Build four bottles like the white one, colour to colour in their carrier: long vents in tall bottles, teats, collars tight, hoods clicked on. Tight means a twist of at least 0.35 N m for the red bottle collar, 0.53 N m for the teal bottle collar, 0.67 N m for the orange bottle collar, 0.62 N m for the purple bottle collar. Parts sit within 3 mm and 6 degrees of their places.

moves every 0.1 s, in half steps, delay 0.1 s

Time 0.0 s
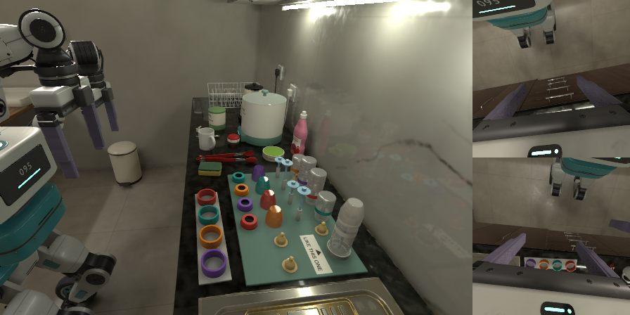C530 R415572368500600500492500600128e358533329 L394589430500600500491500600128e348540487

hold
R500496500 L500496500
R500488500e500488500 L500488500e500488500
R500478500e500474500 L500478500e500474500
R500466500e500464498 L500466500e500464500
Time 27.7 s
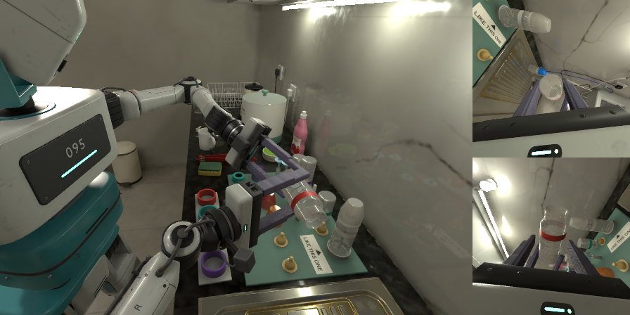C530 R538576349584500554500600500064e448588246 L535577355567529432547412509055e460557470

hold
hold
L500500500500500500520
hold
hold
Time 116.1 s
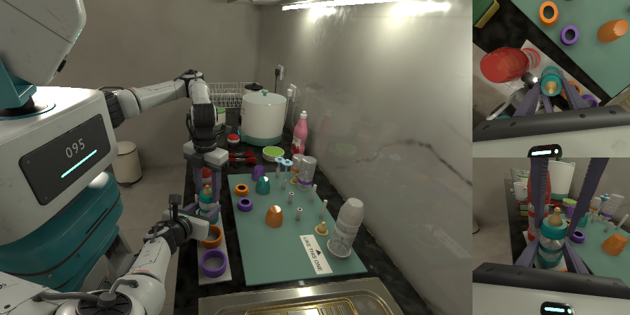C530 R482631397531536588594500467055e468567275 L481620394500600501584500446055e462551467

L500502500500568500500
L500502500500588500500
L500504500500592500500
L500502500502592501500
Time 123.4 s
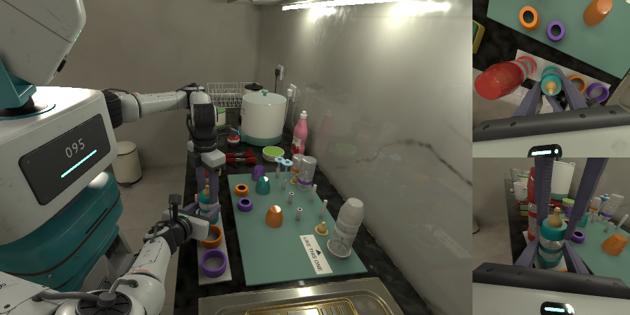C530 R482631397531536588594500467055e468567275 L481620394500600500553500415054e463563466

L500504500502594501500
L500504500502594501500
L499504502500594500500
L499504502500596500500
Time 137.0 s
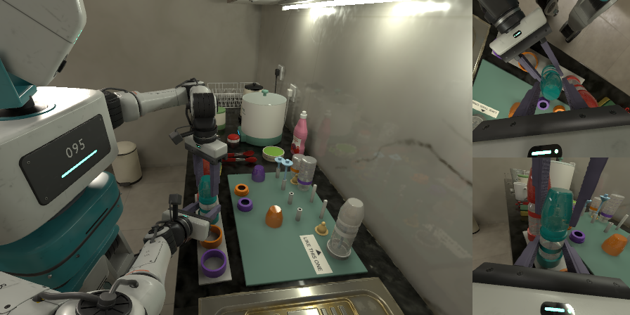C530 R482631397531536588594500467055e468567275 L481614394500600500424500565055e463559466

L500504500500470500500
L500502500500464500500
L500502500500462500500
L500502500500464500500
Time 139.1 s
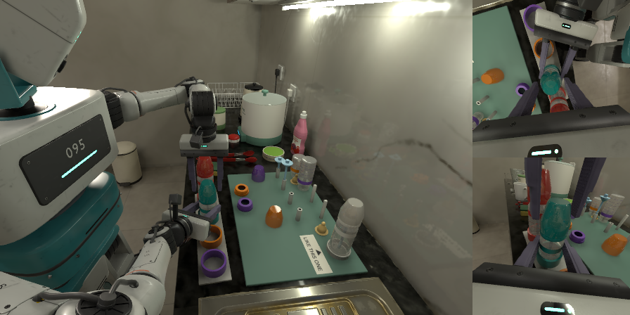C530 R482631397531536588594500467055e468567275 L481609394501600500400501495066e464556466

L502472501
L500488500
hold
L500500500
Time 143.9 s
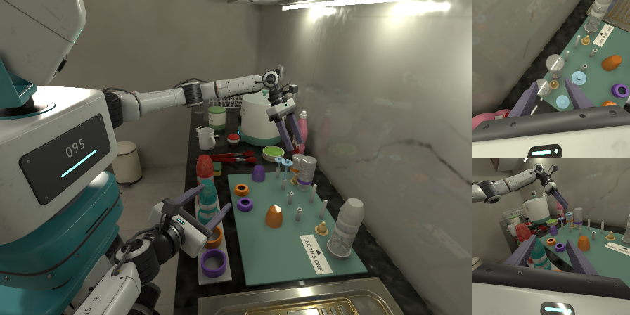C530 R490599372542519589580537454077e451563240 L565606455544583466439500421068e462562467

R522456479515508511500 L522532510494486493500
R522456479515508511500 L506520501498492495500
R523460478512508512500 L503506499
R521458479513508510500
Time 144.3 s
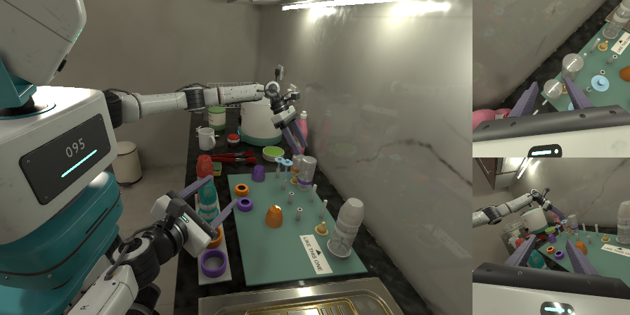C530 R495589367546513588574549454080e447562236 L569611458551580468446500416068e461564468

R521456479513508510500
R521458477513508510500
R523458478513508510500
R523458478512510512500
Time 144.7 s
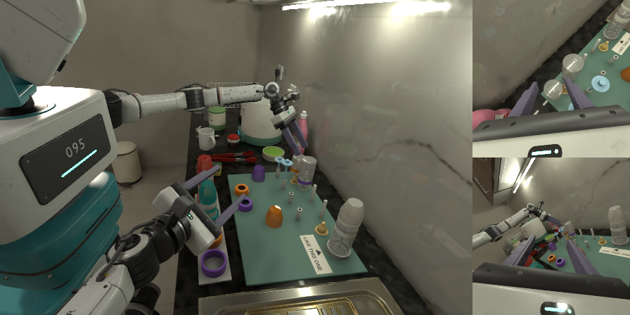C530 R500580362551509586567559455080e443561233 L570611458551580468446500416068e461564468

R523458478512510512500
R521456479513508510500
R523458478513508510500e489482491 Le500500500
R523460478513508510500
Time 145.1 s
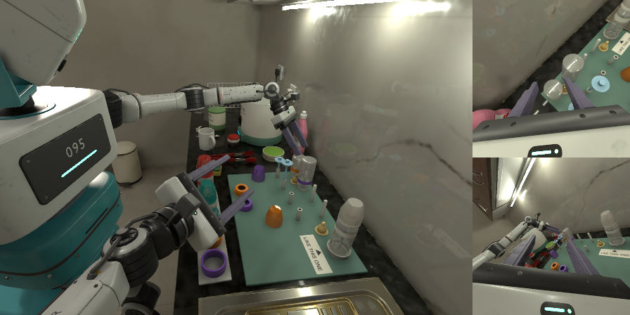C530 R505570357555505583558569457080e441557231 L570611457551580468446500416068e461564468

R521462479513510510500
R521464479513510510500
R520466480513508510500 L500500500
R519472482513508510500
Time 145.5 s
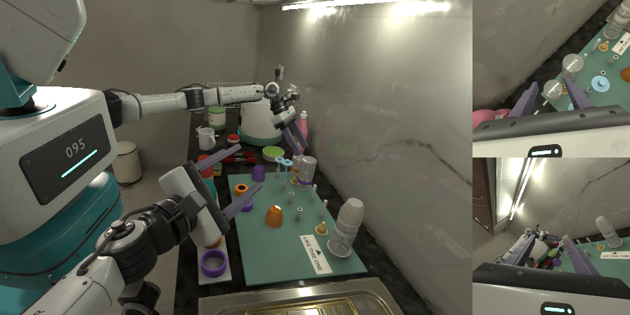C530 R510562352561502579549577460080e439554230 L570611457551580468446500416068e461564468

R517478481513508510500
R517480481513508510500
R516484483512508512500
R516488485512508512500
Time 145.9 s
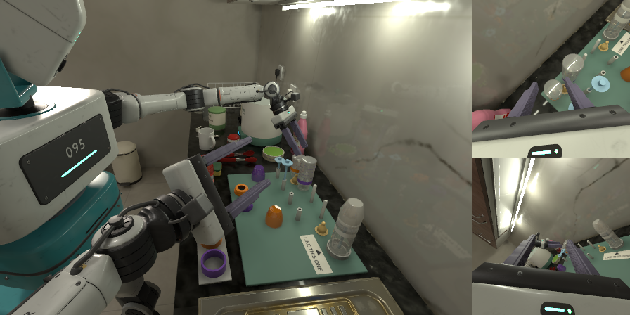C530 R513557348565500576540585466080e438553229 L570611457551580468446500416068e461564468

R516492485513510510500
R514498484513510510500
R513502486512508512500
R516506485516510514500
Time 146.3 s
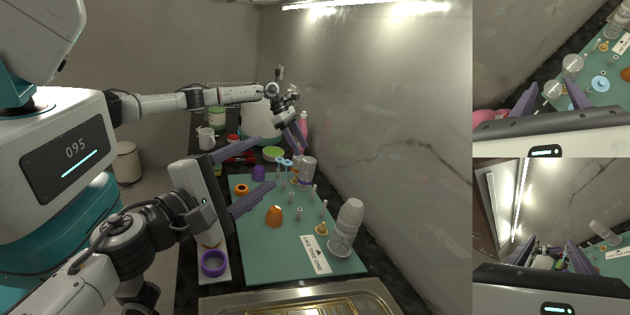C530 R517556345570499571530591472080e438555228 L570611457551580468446500416068e461564468

R516516483519514515500
R514532484522516519500
R513546486525516522500
R512562488525516522500e506558511
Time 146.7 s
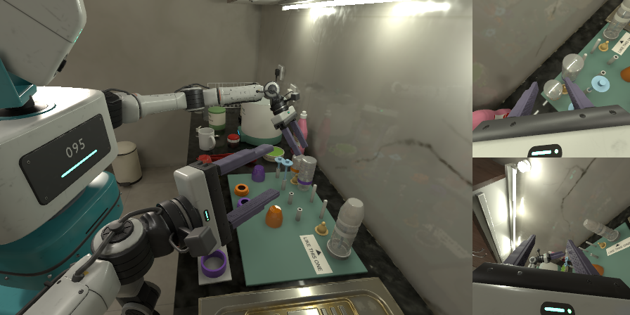C530 R520561341578498563515597484080e439564230 L570611457551580468446500416068e461564468

R509570491524516520500e505560513
R504560495518512515500
R502542496511508509500
R501520498
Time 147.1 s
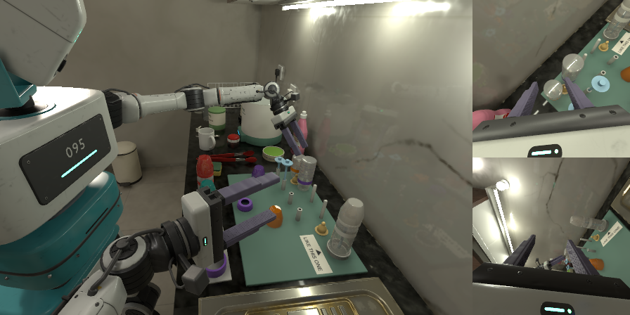C530 R521574340584499555501600499080e439575232 L570611457551580468446500416068e461564468

hold
hold
L501514498
L502528496
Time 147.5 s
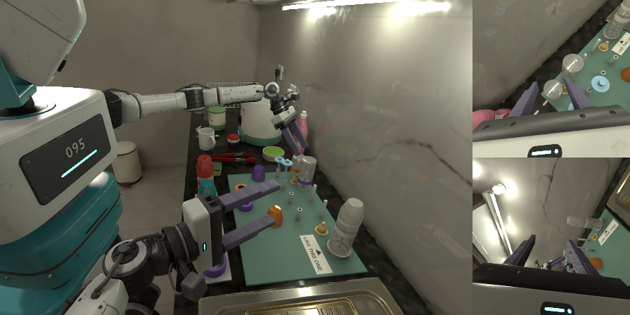C530 R521576339584500554500600500080e439575232 L570611457551580468446500416068e461565468

L501542498
L500548500
L500542500
L501532498
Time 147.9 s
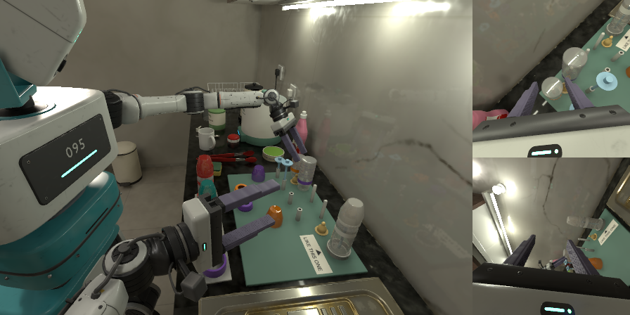C530 R521576339584500554500600500080e439575232 L570621457551580468446500416068e461569467

L500518500
hold
hold
L500500500500500500485
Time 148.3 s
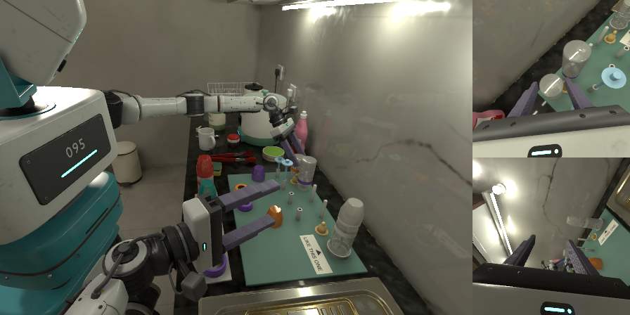C530 R521576339584500554500600500080e439575232 L570624457551580468446500416068e461570467

hold
hold
hold
L500498500
L500484500
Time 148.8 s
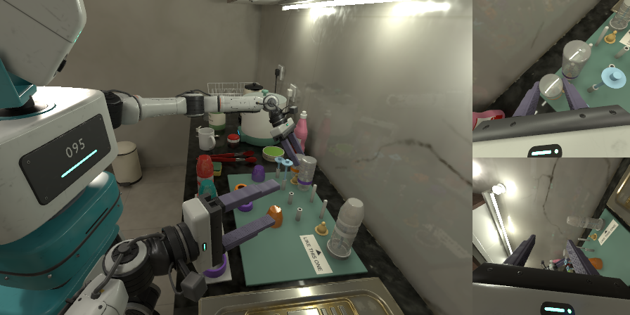C530 R521576339584500554500600500080e439575232 L570624457551580467446500416055e461569467

L500466500
L500438500e502468505
L498416499
R500500500 L498406499495498502500
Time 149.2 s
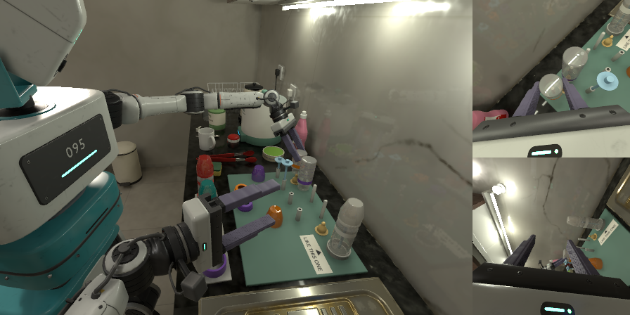C530 R521576339584500554500600500080e439575232 L570614457551580468446500416055e461564468

L499408497489494506500
L500410496480488511500
L500410496475482513500
L498416490472482514500
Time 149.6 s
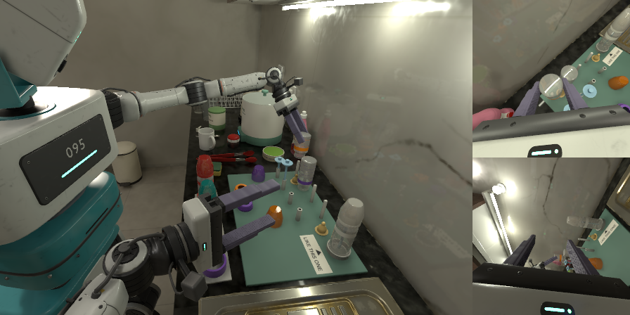C530 R522576339584500554500600500080e439575232 L570594457549578462452488413055e466555463

L496426480472482514500
L491442467472482514500
L485456456473482512500
L480474443471480511500
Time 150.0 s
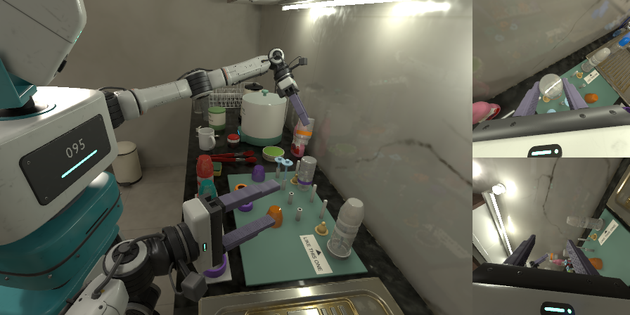C530 R522576339584500554500600500080e439575232 L568579451547574452467464412055e467550462

L477486430470480513500
L473496420470482513500
L471500414470482513500
L471502414470482513500
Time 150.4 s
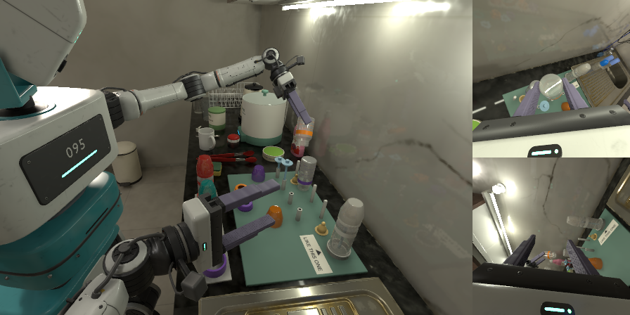C530 R522576339584500554500600500080e439575232 L563576435548568444484444419055e458557471

L471500414470482513500
L471500414469482515500
L472502415469482515500
L472502415472484514500
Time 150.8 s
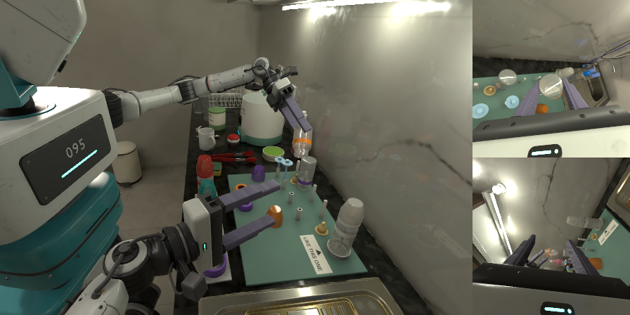C530 R521576339584500554500600500080e439575232 L556576416550559437502426432055e452561476

L470500416472484514500
L472500417470482513500e484500510
L472502417470482513500
L472500417470482513500
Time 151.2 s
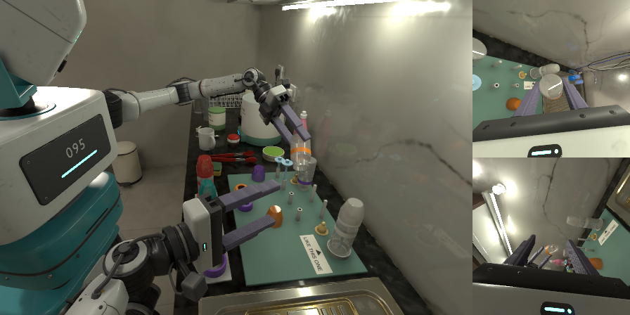C530 R521576339584500554501600500080e439575232 L550576398554550432518415451055e449561478

L472500417472482514500
L473500418472482514500
L474500416469482515500
L473502418469482515500
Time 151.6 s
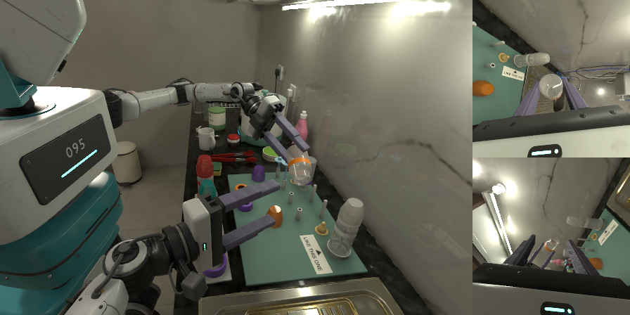C530 R521576339584500554500600500080e439575232 L543576380559541430532409474055e450562477

L473502418472482514500
L473500420472482514500
L475500425472482514500
L483498444478486510500
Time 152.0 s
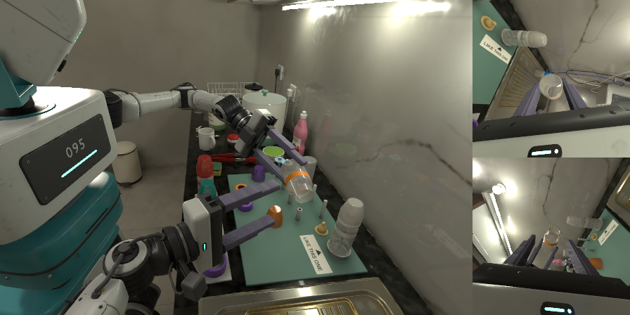C530 R521576339584500554500600500080e439575232 L537577361564532430544410498055e457568471

L491498467487492505500
L496498485493496501500
hold
hold
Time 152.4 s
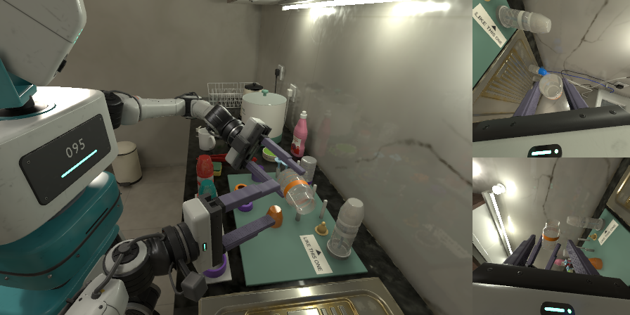C530 R521576339584500554500600500080e439575232 L535576355567528432547412509055e459572468

hold
hold
R510500507
R522500514
R535500525
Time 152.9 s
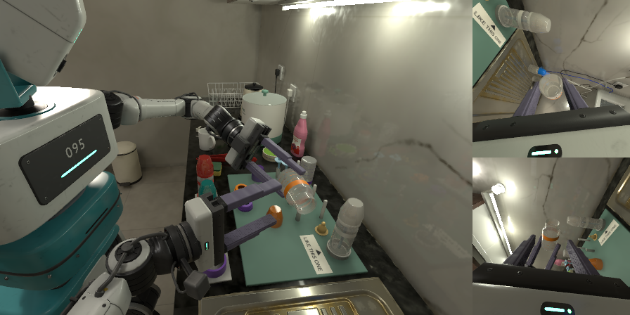C530 R524576341584500554500600500080e441575234 L535577355567528432547412509055e459572468

R546498529499500502500
R549498533
R545500531
R535500525
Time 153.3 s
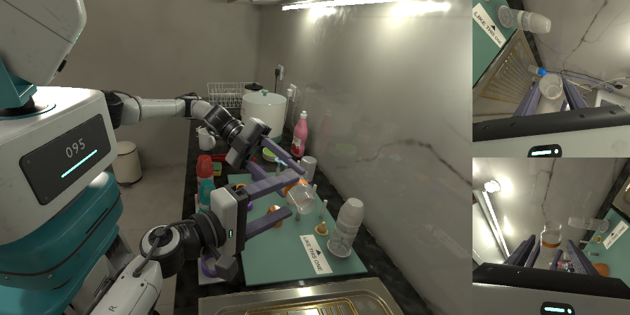C530 R534576348584501554500600500080e449575241 L535577355567528432547412509055e459572468

R526500516
R515500507
R504500502
hold
